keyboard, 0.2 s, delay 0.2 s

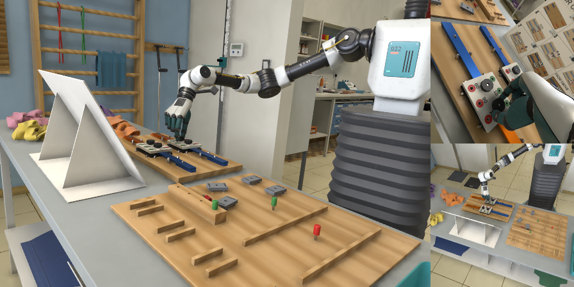R -108 257 1104, 0 100 0, -36 0 -93, 11, tips 16 30 124, 15 67 126, 6 45 70, -10 42 62, -22 40 56. Base. Camera 315, 2 24 97, 100 -7 0

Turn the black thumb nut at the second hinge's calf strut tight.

> z3 thumb -12 3 0 index 12 -2 0
